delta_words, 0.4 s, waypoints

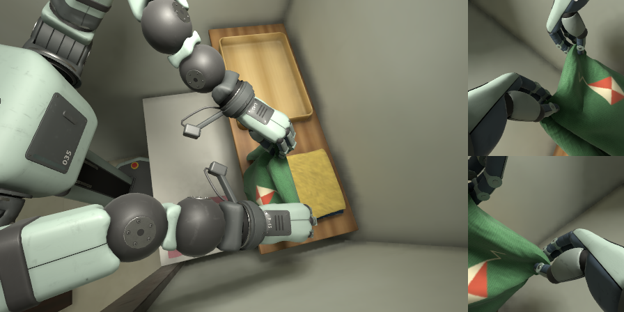R 149 403 24, 45 89 1, 89 -45 2, 4, tips 12 33 104, 17 50 105, 4 48 106, -11 42 102. L 121 404 150, 40 89 -20, -78 45 43, 2, tips 15 -37 104, 17 -52 106, 4 -50 105, -10 -45 102. Base. Camera 965, 9 94 32, 99 -10 0

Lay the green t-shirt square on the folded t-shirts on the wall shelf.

R right 22 down 11 away 7 tipright 1 close 3t503517492i500489496m500490495r500501500 L right 21 down 11 away 6 tipright 1 close 2t500479490i500514495m500506497r501502499 B500500500
